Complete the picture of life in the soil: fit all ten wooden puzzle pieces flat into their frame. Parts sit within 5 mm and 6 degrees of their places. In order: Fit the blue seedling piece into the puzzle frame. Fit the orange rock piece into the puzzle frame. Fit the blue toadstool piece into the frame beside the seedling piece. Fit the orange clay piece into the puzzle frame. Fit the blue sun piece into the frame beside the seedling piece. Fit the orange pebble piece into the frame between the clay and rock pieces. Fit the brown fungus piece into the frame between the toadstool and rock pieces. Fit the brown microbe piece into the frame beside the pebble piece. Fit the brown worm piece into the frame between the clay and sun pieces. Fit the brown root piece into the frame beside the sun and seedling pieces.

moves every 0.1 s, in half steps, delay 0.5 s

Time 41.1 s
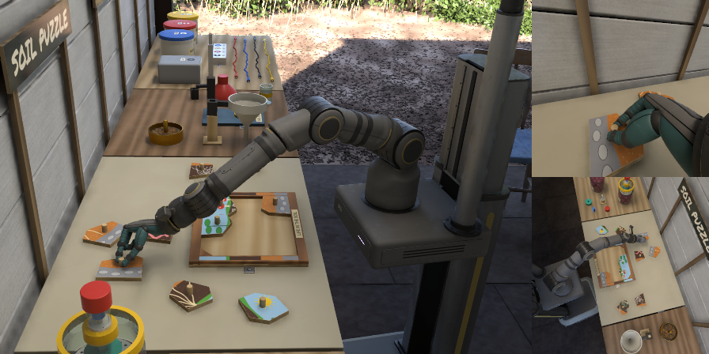C527 R430687511458572445421500561002t513528605i513547606m506537554e535619553

R572470526500460498500e574448457
R570476526500462498500
R571478528498462500500
R586482533498452500500
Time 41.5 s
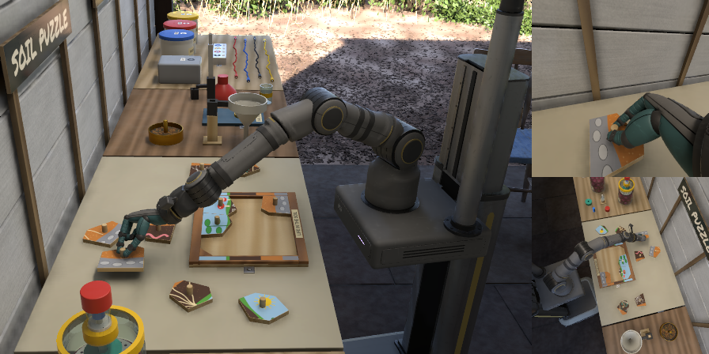C527 R432679512460572443418499557003t513528605i513547606m506538553e537613555

R604486537498440500500
R619490539500432500500
R625492540500426500500
R629496539500424498500
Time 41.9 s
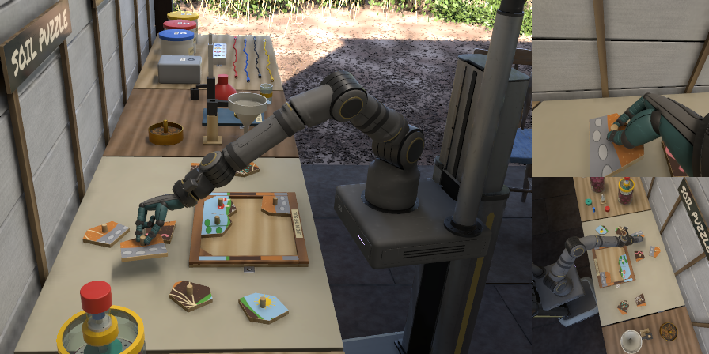C527 R443674515473572436408500538003t513528605i513547606m506538553e547604551

R631498538500424498500
R631500538500424498500
R631502538500424498500
R631506538501424498500
